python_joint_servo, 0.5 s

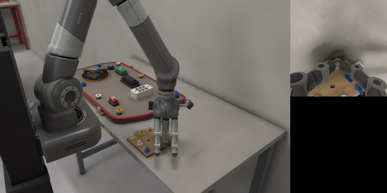R joints -20 21 -37 135 5 35 87, 402 -114 899, -5 -8 -100, -55 -83 10, 6, tips 0 -18 176, 30 121 160, 0 12 178, -30 122 159. Torso joints 762. Base. Camera -52 -757 1516, 43 76 -48, 86 -50 -2
arm.servo_j([-0.341, 0.369, -0.640, 2.363, 0.096, 0.604, 1.516])
arm.gripper.move(0.006)
arm.move_thumb(0.000, -0.018, 0.176)
arm.move_index(0.030, 0.121, 0.160)
arm.move_middle(0.000, 0.012, 0.178)
arm.move_ring(-0.030, 0.122, 0.159)
torso.move(0.762)
base.move(0.000, 0.000, 0.000)

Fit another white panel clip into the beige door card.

arm.servo_j([-0.454, 0.258, -0.726, 2.364, -0.052, 0.714, 1.599])
arm.gripper.move(0.000)
arm.move_thumb(0.000, -0.008, 0.172)
arm.move_index(0.030, 0.106, 0.171)
arm.move_middle(0.000, -0.003, 0.171)
arm.move_ring(-0.030, 0.107, 0.170)
